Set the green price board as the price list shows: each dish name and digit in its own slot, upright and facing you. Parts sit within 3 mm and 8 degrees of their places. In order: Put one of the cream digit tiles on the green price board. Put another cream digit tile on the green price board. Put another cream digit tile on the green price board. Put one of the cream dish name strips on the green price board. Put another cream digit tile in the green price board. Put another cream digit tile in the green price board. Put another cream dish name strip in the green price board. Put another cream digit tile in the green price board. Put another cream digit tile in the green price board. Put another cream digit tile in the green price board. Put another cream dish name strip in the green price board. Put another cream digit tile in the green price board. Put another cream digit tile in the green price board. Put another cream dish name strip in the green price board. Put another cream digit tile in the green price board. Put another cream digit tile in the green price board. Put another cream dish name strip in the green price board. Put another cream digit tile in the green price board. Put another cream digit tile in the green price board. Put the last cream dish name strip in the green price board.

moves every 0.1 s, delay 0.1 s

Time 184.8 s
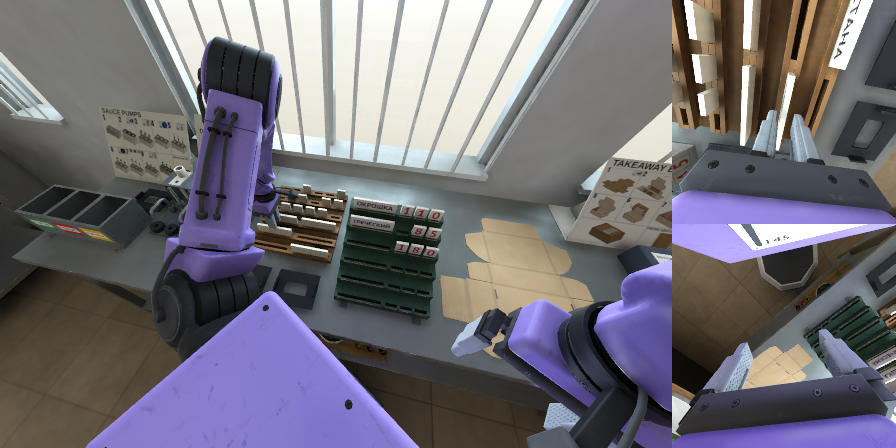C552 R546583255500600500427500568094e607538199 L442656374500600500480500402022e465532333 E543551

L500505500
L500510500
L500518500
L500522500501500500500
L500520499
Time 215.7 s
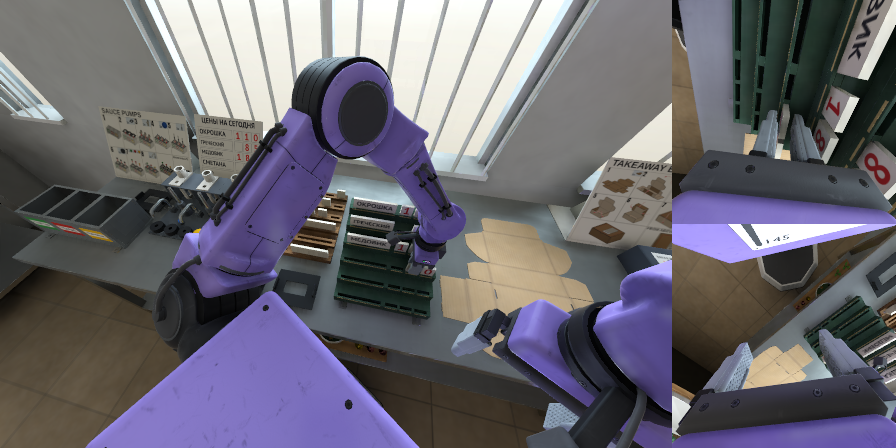C552 R546583255500600500427500568094e607538199 L552647326500600500521500598022e497530313 E543551

L488469499500487500500
L477472499500476500500
L465483498500464501500
L457493499500455501500
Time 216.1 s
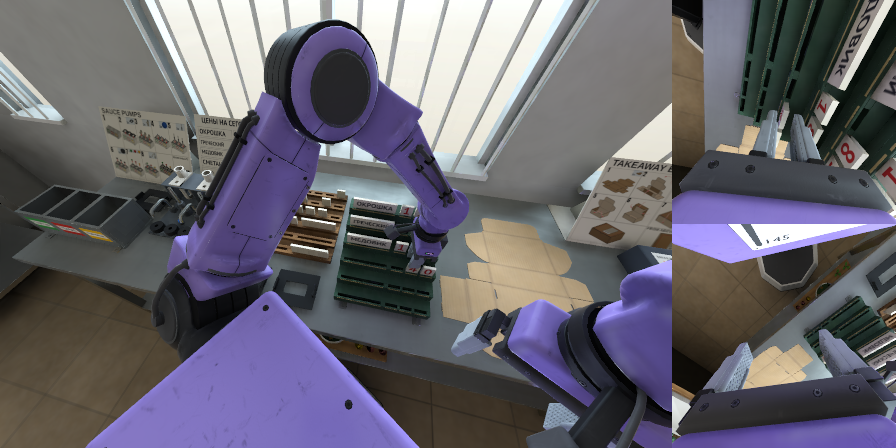C552 R546583255500600500427500568094e607538199 L548637326501600500506500600022e491522309 E543551

L453501499500450501500
L451505500500449500500
L452508502500448500500
L452509504500448500500
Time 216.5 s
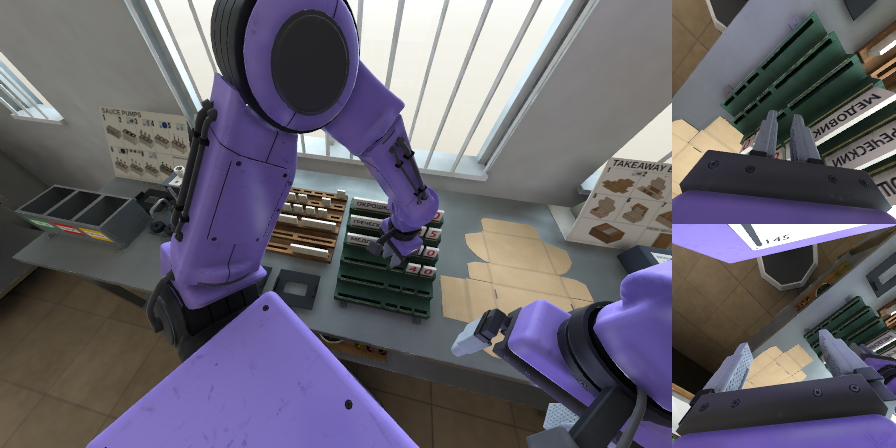C552 R546583255500600500427500568094e607538199 L531636326500600500447500585022e486515301 E543551

L454509507499449501500
L455508510499449501500
L456508514500449501500
L457508516500449501500
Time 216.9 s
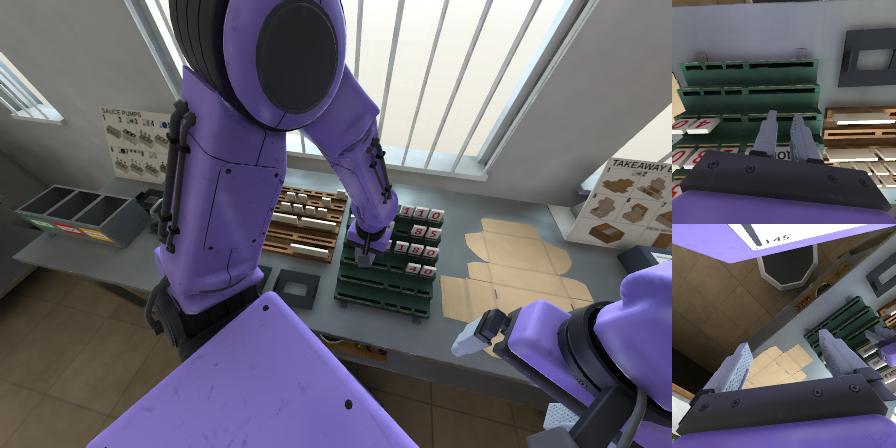C552 R546583255500600500427500568094e607538199 L514639328500600500406500533022e484513297 E543551

L458509519500449500500
L459509521500449500500
L460509525501449501500
L461509528500450501500
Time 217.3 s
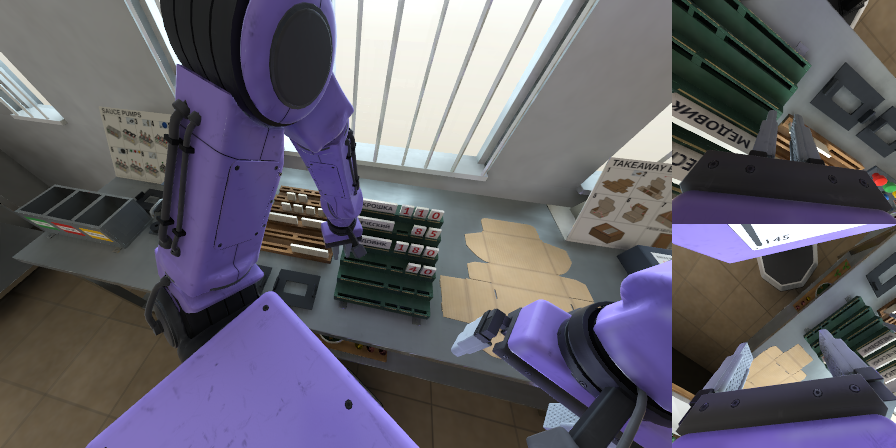C552 R546583255500600500427500568094e607538199 L498643335501600499406501467022e482513300 E543551

L463509528500451501500
L465510527500454501500
L469512524501459501500
L474513521501466501500
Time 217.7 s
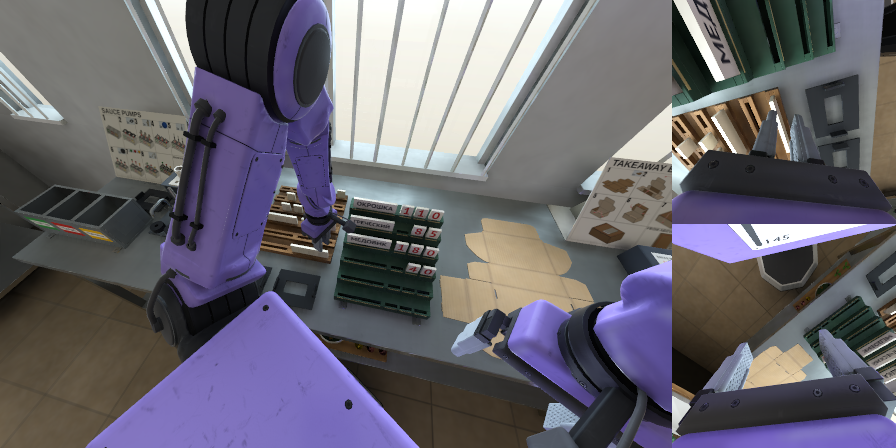C552 R546583255500600500427500568094e607538199 L484646345500600499444499417022e482516308 E543551

L481516515501475500500
L489519510501485500500
L495519504500493500500
L498514502
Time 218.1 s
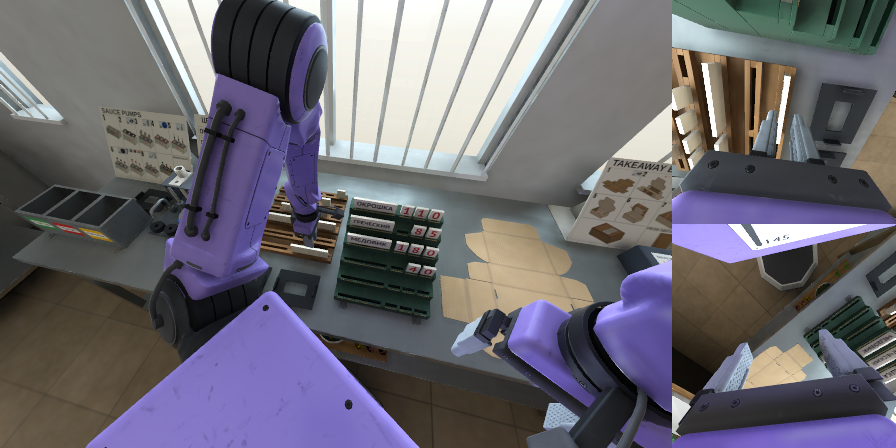C552 R546583255500600500427500568094e607538199 L476652351500600500477500403022e481521316 E543551

L500508500
L501504500501500500500
hold
hold
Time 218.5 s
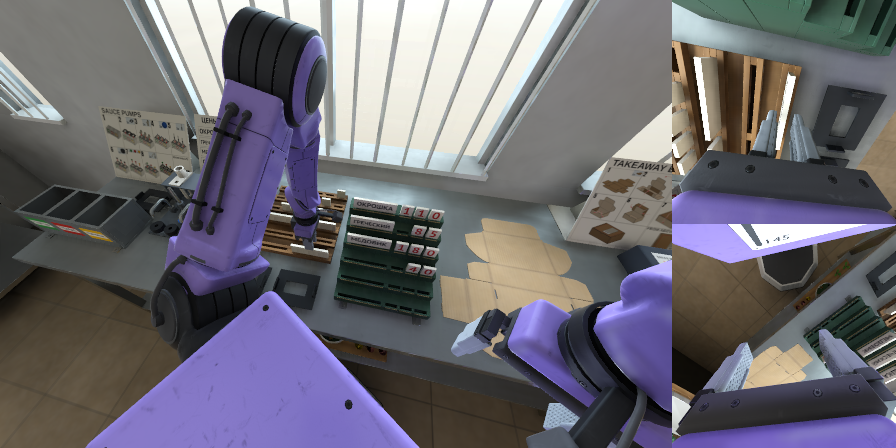C552 R546583255500600500427500568094e607538199 L475656351500600499479499402022e480524319 E543551

hold
L499505500
L499511499
L500518499
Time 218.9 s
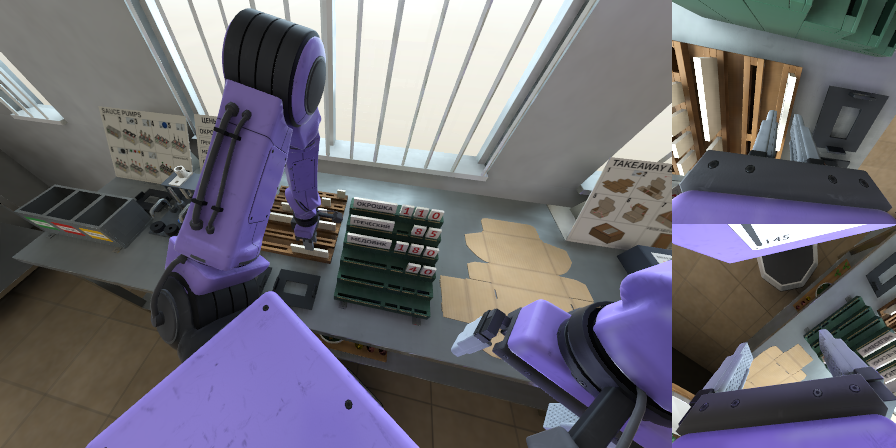C552 R546583255500600500427500568094e607538199 L475657352500600500480500402022e480524320 E543551

L500522500
L500519500
L500514500
hold
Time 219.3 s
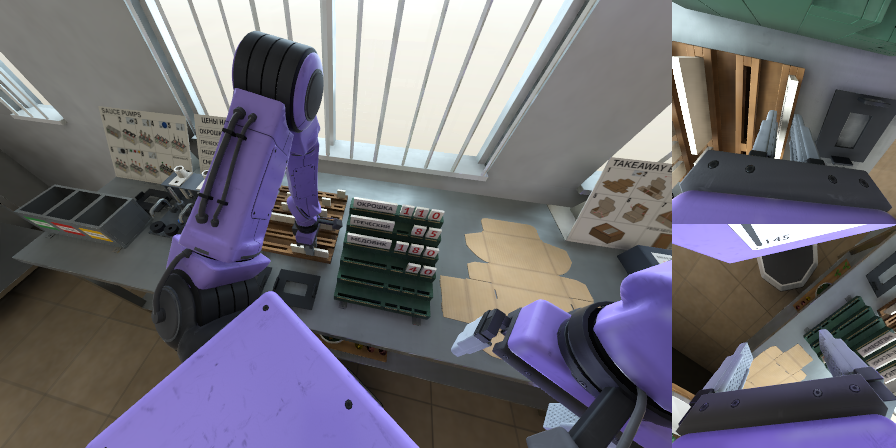C552 R546583255500600500427500568094e607538198 L475665351500600500480500402022e479529326 E543551

L500502499
hold
hold
hold
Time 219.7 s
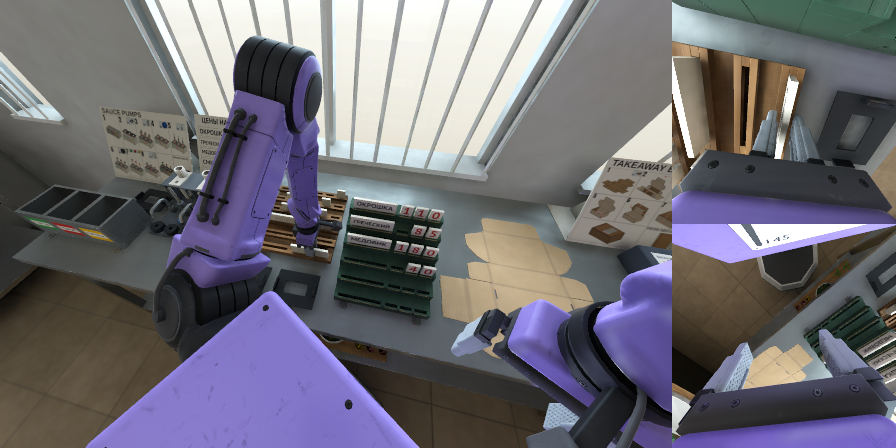C552 R546583255500600500427500568094e607538199 L475666351500600500479500402022e479530327 E543551

L500500500500500500478
hold
hold
hold
hold
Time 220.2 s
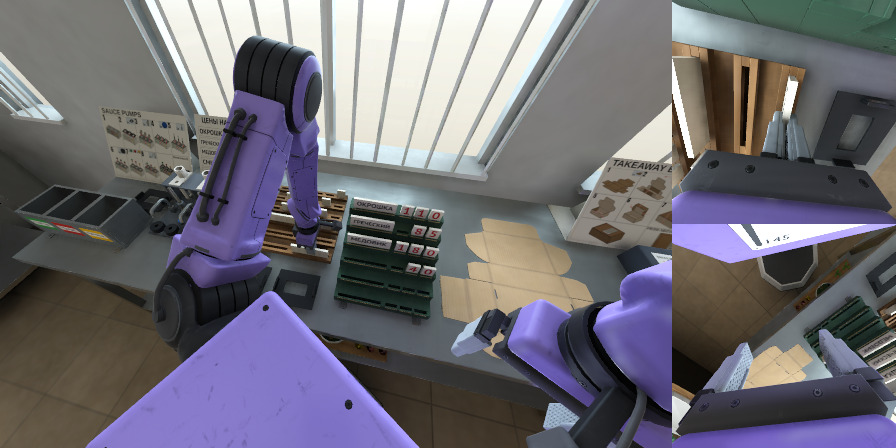C552 R546583255500600500427500568094e607538199 L475666351500600500479500402007e479530327 E543551

hold
L500494500
L500486500
L500472500
L501458500500501500500
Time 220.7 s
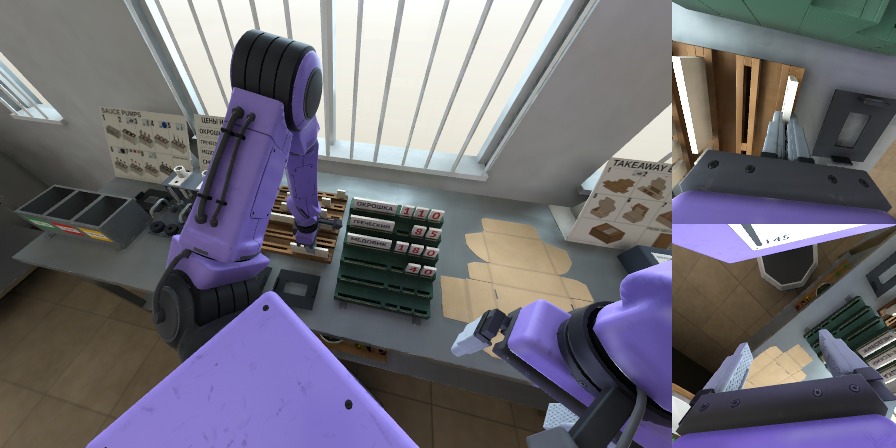C552 R546583255500600500427500568094e607538198 L475664351500600500480500402007e479529325 E543551

L502443499500503500500
L503431498499507501500
L507424497499515501500
L510423495499523501500
